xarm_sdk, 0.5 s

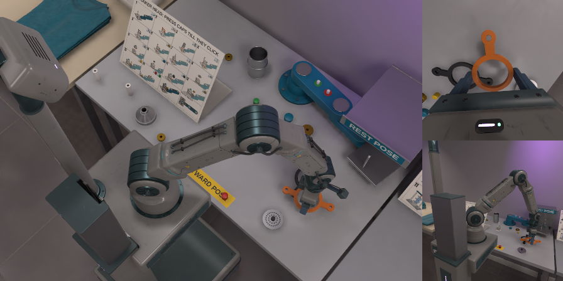R 399 -342 52, -1 0 -100, -95 -32 1, 91. Base. Camera -203 -522 1555, 32 33 -89, 68 -73 -3
arm.set_servo_cartesian([399.0, -342.4, 52.2, 179.6, 0.1, -71.5])
arm.set_gripper_position(705)
base.move(0.0, 0.0, 0.0)

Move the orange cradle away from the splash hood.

arm.set_servo_cartesian([385.1, -437.0, 36.1, 179.6, -0.2, -60.2])
arm.set_gripper_position(628)
